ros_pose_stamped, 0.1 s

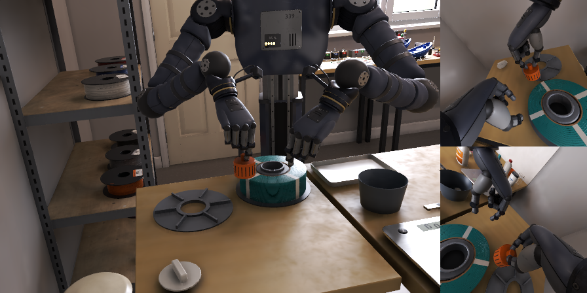R 509 -98 142, 1 0 -100, 86 50 1, 3, tips 15 34 124, 16 60 125, 6 45 62, -10 43 56, -22 42 51. L 504 29 128, -16 -18 -97, -73 69 0, 20, tips 15 -22 125, 15 -71 126, 6 -44 75, -10 -40 66, -21 -39 60. Base. Camera 1360 -28 502, -92 -14 -37, -12 99 -6
right_pose: {position: {x: 0.5088, y: -0.0979, z: 0.1425}, orientation: {x: 0.498, y: 0.867, z: 0.001, w: 0.003}}
right_gripper: {position: 0.0032}
right_thumb: {thumb_x: 0.0147, thumb_y: 0.0342, thumb_z: 0.1240}
right_index: {index_x: 0.0156, index_y: 0.0596, index_z: 0.1252}
right_middle: {middle_x: 0.0065, middle_y: 0.0452, middle_z: 0.0623}
right_ring: {ring_x: -0.0102, ring_y: 0.0432, ring_z: 0.0556}
right_little: {little_x: -0.0217, little_y: 0.0418, little_z: 0.0508}
left_pose: {position: {x: 0.5039, y: 0.0290, z: 0.1278}, orientation: {x: 0.393, y: -0.911, z: 0.050, w: 0.111}}
left_gripper: {position: 0.0199}
left_thumb: {thumb_x: 0.0149, thumb_y: -0.0224, thumb_z: 0.1247}
left_index: {index_x: 0.0151, index_y: -0.0711, index_z: 0.1258}
left_middle: {middle_x: 0.0064, middle_y: -0.0436, middle_z: 0.0746}
left_ring: {ring_x: -0.0097, ring_y: -0.0401, ring_z: 0.0664}
left_little: {little_x: -0.0212, little_y: -0.0390, little_z: 0.0598}
base: {forward: 0.0000, left: 0.0000, turn_left: 0.000}

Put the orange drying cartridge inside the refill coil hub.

right_pose: {position: {x: 0.4706, y: -0.0694, z: 0.1403}, orientation: {x: 0.497, y: 0.868, z: 0.000, w: 0.001}}
right_gripper: {position: 0.0000}
right_thumb: {thumb_x: 0.0159, thumb_y: 0.0479, thumb_z: 0.1195}
right_index: {index_x: 0.0175, index_y: 0.0464, index_z: 0.1204}
right_middle: {middle_x: 0.0065, middle_y: 0.0452, middle_z: 0.0622}
right_ring: {ring_x: -0.0103, ring_y: 0.0435, ring_z: 0.0554}
right_little: {little_x: -0.0213, little_y: 0.0417, little_z: 0.0509}
left_pose: {position: {x: 0.5039, y: 0.0290, z: 0.1277}, orientation: {x: 0.394, y: -0.911, z: 0.050, w: 0.111}}
left_gripper: {position: 0.0202}
left_thumb: {thumb_x: 0.0149, thumb_y: -0.0221, thumb_z: 0.1247}
left_index: {index_x: 0.0149, index_y: -0.0714, index_z: 0.1258}
left_middle: {middle_x: 0.0064, middle_y: -0.0437, middle_z: 0.0748}
left_little: {little_x: -0.0207, little_y: -0.0386, little_z: 0.0594}
base: {forward: -0.0001, left: 0.0000, turn_left: 0.000}
